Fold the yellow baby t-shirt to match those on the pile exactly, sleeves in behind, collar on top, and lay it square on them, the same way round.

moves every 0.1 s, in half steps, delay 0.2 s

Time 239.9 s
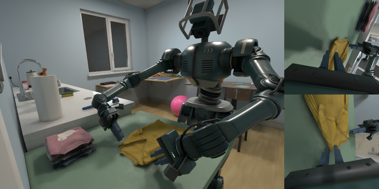C513 R473580385553565445545424454016e483528477 L507581351447565555455424547016e601528355

R495482523 L527482489
R501482523e484488534 L528482494
R503482525 L527480498
R504478528 L527478501
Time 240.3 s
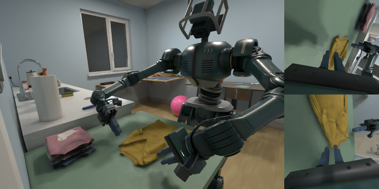C513 R471577390553565445545424454016e481527482 L513577348447565555455424547016e606526352

R505478530 L527476504
R508478530 L528478508
R511478529 L530478512
R511478529 L529478513
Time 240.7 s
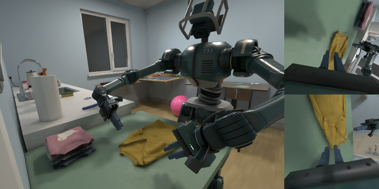C513 R472573396553565445545424454016e478525490 L518573348447565555455424546016e614525349

R509482525 L523482514
R508486518 L514488511
R506492511 L509492508
hold
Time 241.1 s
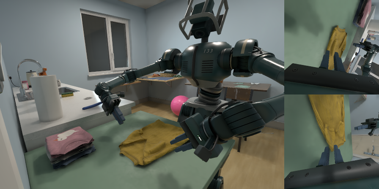C513 R474568401553565445545424454016e476523498 L524568351447565555455424546016e622523348

L501498501
hold
L500500500499500499500
hold
hold
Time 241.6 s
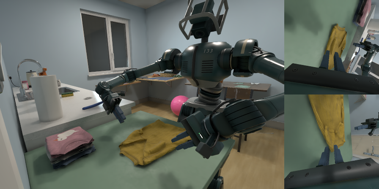C513 R474568402553564445545424454016e476523500 L524568351447564555455424546016e624522347

R501500499503500503500
R504500496506502506504
R510502493509504508500
R512504490514506511506
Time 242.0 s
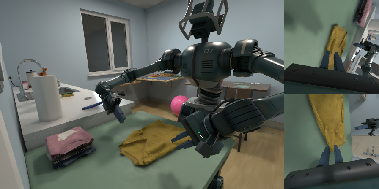C513 R474568402553565445545424453016e476523500 L524568351447565554455424547016e623522347

R517506485519508515500
R521506484522508518504
R522506482523508519500e496466472
R522506482525508521504
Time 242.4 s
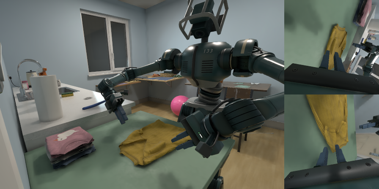C513 R477568400545574450549433445024e475520498 L524568351447565554455424547016e623522347

R521506481525508521500
R522508482523510519500
R521506481523510519500
R522508482524510518500
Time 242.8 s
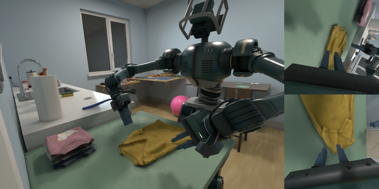C513 R482570396531587462554451432032e475513491 L524568351447565554455424547016e623522347

R521510481524510518500
R521514481523510516503
R521518481524510515500
R521522481526510516500
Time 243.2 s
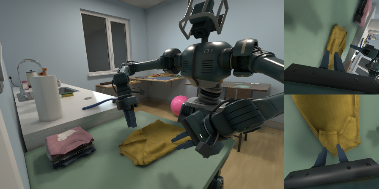C513 R486571392517596476554471421032e477509480 L524568351447565554455424547016e623522347

R519522483523508514500
R517518485519506512500
R512514490512504508500e523494458
R507508493507504504500
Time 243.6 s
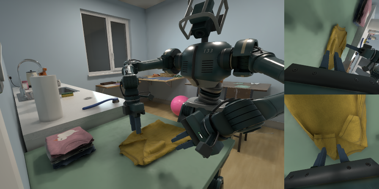C513 R490575388505600492550491414035e483507466 L524568351447565554455424547016e623522347

R503504497503502503500
hold
hold
hold
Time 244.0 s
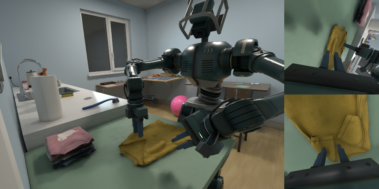C513 R492577387500600499548499412035e487506461 L524568351447565554455424547016e623522347

hold
R503502500
R503506500
R504510501500500497500
R504512501
R501512501499500499500
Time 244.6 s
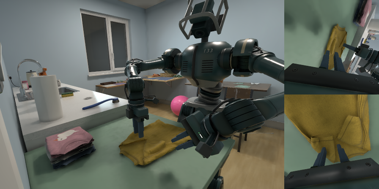C513 R492578387500600498549499413035e487506461 L524568351447565554455424547016e623522347

R501512501
R501512501499500499500
R501512499
R500512500
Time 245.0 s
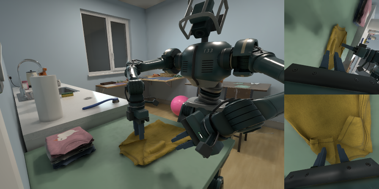C513 R493580387501600498549497413035e486508461 L524568351447565554455424547016e623522347

R500512500
R500512500
R500510500
R500508500
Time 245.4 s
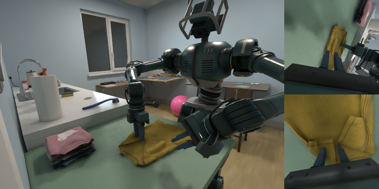C513 R493583387502600497548497413035e487510461 L524568351447565554455424547016e623522347

R500506500
hold
hold
hold
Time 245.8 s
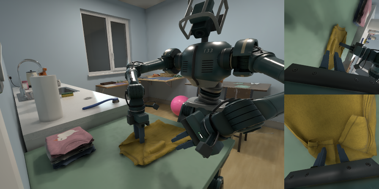C513 R493585387502600497549497413035e487511461 L524568351447565554455424547016e623522347

R499500501500500500496
R499500504500500500492
hold
R497500503499500499496
R497500503
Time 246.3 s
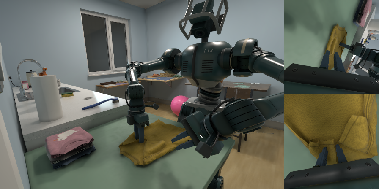C513 R493585387502600498549497413027e487511461 L524568351447565554455424547016e623522347

R497502506500500500496
hold
R497500503500500500496
R497500503
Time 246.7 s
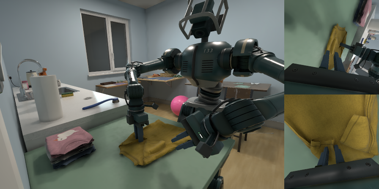C513 R493585388502600497549496413019e486511462 L524568351447565554455424547016e623522347

R497500506500500500496
hold
R499500504500500500494
R497500506500500500494
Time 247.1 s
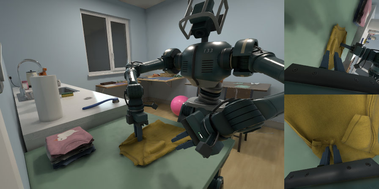C513 R492585389502600497549496413011e485511463 L524568351447565554455424547016e623522347

R494500506
hold
hold
hold
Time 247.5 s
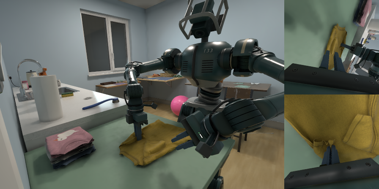C513 R492585390502600497549496413003e485510464 L524568351447565554455424547016e623522347

hold
R500498500 L499500501
R499496501497498500500 L497500503499498499504
R497490503494498497500 L494500506497494494500
R494486503493496496500 L493500510494492492508
R493480504491496495500 L490502513493490490500
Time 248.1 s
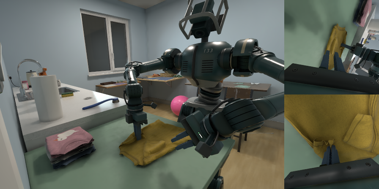C513 R491584390502600497549496413003e484510465 L524568352447565554454424547016e623522347

R492476506490494493500 L488502516490488488504
R490474507486494492500 L485502519490484485500
R487472507484492490500 L482502522488484483504
R486476509484492490500 L482502522488482483500
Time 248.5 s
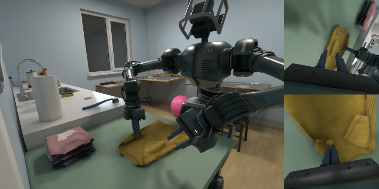C513 R490581391506599491551489415003e482509470 L522568354448572547446430547028e623519347

R487480507486492492500e487494534 L481502520488482483500e476468496
R488484510487492490500 L484504520487482482500
R488484510487490490500 L482502522487484482500
R488486510488490489500 L482504522488484483500
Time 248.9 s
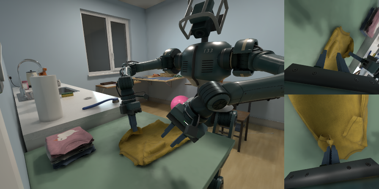C513 R487576393513597480555476420003e478509478 L518568358452581534432442545032e619514346

R486484509488490489500 L482504522490484482503
R485486510488490489500 L484506523491482480500
R485488510487490490500 L482506524494482480500
R485490510487490490500 L481508526494482480500
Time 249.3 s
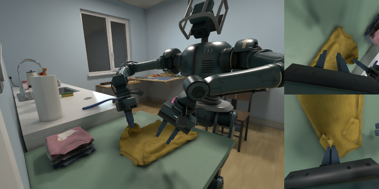C513 R485572395522594473558465426003e476510484 L515569363460589521421455541032e611509347

R485492510487490490500 L482512524495484479500
R486494512487490488500 L479512525492484479500
R486496512487490488500 L479514525492484479500
R485498510488492489500 L481514526494484480500
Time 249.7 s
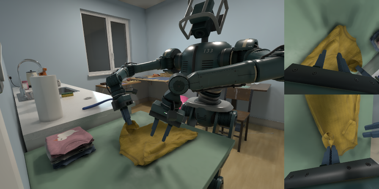C513 R481570397531589467560455434003e475512489 L511571368471595513411468532035e600506350

R485500510488492489500 L481516526494484480500
R486502512488492489500 L481518523495484482500
R489502509490492490500 L481516523497486483500
R490504507491494492500 L486514520497488486500
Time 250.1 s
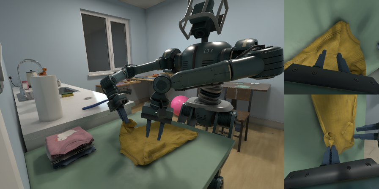C513 R478570399540583461560444442003e475516493 L507574373484599505404484522035e588505356

R493502504493496493500 L489510514496492490500
R494502506 L493506507496494493500
R497500503499498499500 L496504504498496496500
R499500501 L497502503500498497500
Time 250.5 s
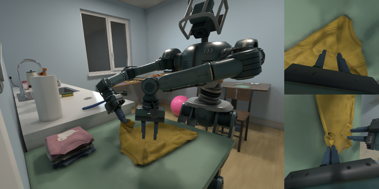C513 R476570401547577458558437449003e475518495 L504577377494600502401494514035e579505363

hold
hold
hold
hold
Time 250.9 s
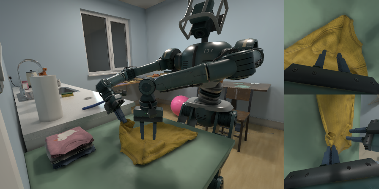C513 R476570401548577458558436450003e475519495 L503577378497600501401497512035e577506365

hold
L499502501
L496506502
L493510502
L493510502
R500500500499500499500 L494510500
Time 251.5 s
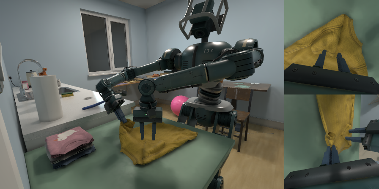C513 R476570401548577458558436450003e475519495 L502578378497600501401497512035e577506365

L497510500
L497512500
L497512500
L497512500
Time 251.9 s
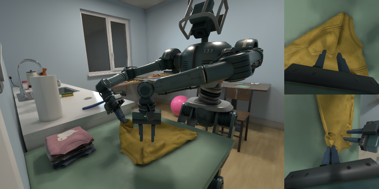C513 R476570401548576457558436450003e475519495 L501580378497600501401497512035e576507366

L499512501
L500512500
L500512500
L500510500
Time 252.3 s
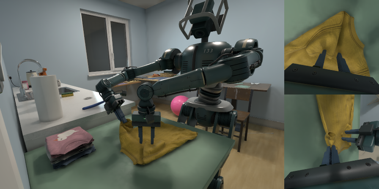C513 R476570401548576457558436450003e475519495 L501583378497600501401497512035e575509367

L500508500500500500497
hold
L500502500
hold
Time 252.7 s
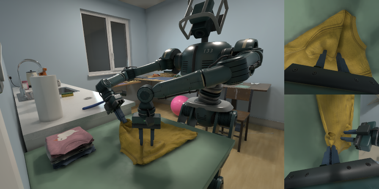C513 R476570401548576457558436450003e475519495 L501585378497600501401497512032e575510367

hold
hold
L500500500500500500503
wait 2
L500502500500500500497
hold
L501500499
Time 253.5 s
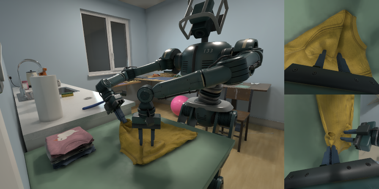C513 R476570401548576457558436450003e475519495 L501585378497600501401497512035e575510367

L503500500500500500495
L504500498
L504500498499500501496
L504500498
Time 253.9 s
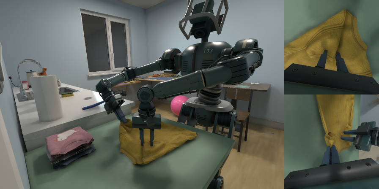C513 R476570401548576457558436450003e475519495 L501585378497600501401497512027e575510367

L506500500500500500496
hold
L504500498500500500496
L504502498
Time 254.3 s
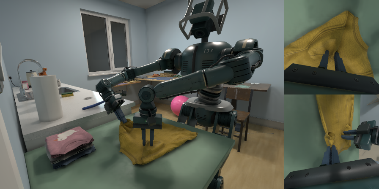C513 R476570401548576457558436450003e475519495 L502585378496600500401496512019e576510366

L506502500500500500496
hold
L504500498500500500494
L506500500500500500494
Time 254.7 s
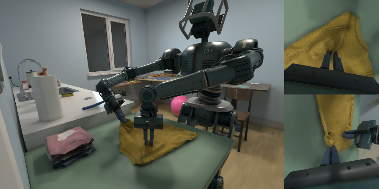C513 R476570401548576457558436450003e475519495 L503585378496600500401496512011e577510365

L507500498
L506500500
hold
hold
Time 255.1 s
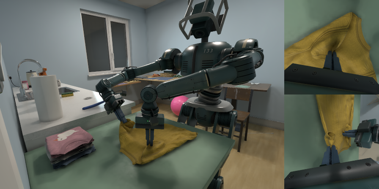C513 R476570401548576457558436450003e475519495 L504585378496600500401496512003e578509364

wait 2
L500498500
L499496499500498500500
L497492500501494501500
L496488499500492503500
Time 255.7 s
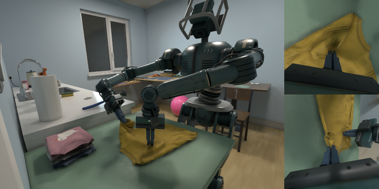C513 R476570401548576457558436450003e475519495 L505584378496600500401496512003e578509364

L496484499500490503500
L493484499502488504500
L492490500502486504500
L490494502500486503500
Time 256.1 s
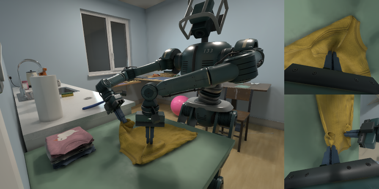C513 R476570401548576457558436450003e475519495 L504582378495600500400495506003e578508364

L489496503500488503500
L486498503500488503500
L486500503500486503500
L485500505499486501500
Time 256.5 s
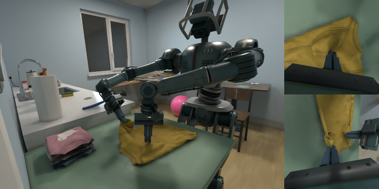C513 R476570401548576457558436450003e475519495 L502580378492600500400492496003e578507364

L483498506499486501500
L483500506500486503500
L485502505499488504500
L483506506499488504500
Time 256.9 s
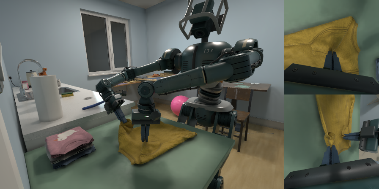C513 R476570401548576457558436450003e475519495 L498580379491600499401491486003e576508366

L485508505499488504500
L489508503499490504500
L494508503
L496506504500496503500
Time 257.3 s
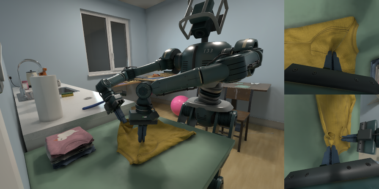C513 R476570401548576457558436450003e475519495 L495581380488599497403487478003e574508368

hold
hold
hold
hold
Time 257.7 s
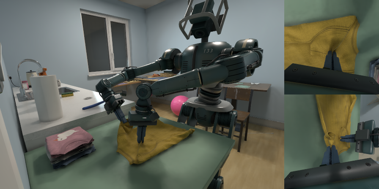C513 R476570401548576457558436450003e475519495 L494582380486599497404486476003e573509369

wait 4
L499502499500500500509
L499504499500500500519
L500504500
hold
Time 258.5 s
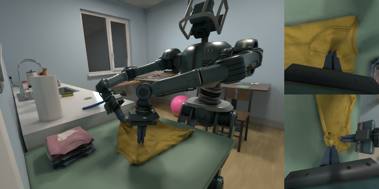C513 R476570401548576457558436450003e475519495 L494582380486599497404486476008e573509369

hold
L500500500500500500510
hold
hold
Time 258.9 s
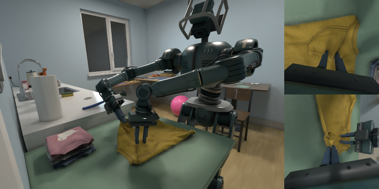C513 R476570401548576457558436450003e475519495 L494583380486599497404486476022e573509369

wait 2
L500494500500502500500
L500486500500504500500
L501472499499508501503
L504460498499510504500
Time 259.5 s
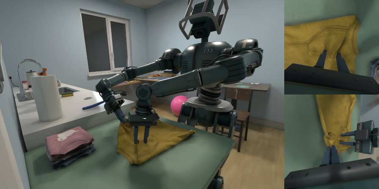C513 R476570401548576457558436450003e475519495 L494583380486599497404486476032e573509369

L508456497500514506500
L515460495500518506500
L525464491500524508500
L536468488500526508500
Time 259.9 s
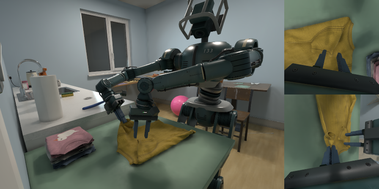C513 R476570401548576457558436450003e475519495 L495575380484599497403483483035e576505366

L548474485502528510500
L555476483502528510500
L562480481500528508500
L567482481502528507500e577488463
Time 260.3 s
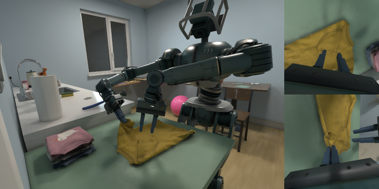C513 R476570401548576457558435450003e475519495 L502569378477597501403477501035e586502357

L568486484502526507500e583490465
L566488486502526510500e580498471
L562494490500528508500e577502477
L558496494500528506500
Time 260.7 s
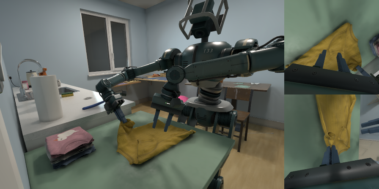C513 R476570401548576457558435450003e475519495 L516565374472596507406471520035e602500349

L558502503497526497500
L557504510496526493500
L560506521494526489500
L563508530493526487500
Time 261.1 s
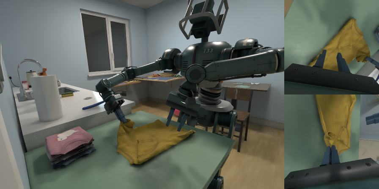C513 R476570401548576457558436450003e475519495 L528564373470595512413468538035e616500345

L566512538493526487500
L566514544494526489500
L561516547494524489500
L553516545494522492500e501496501
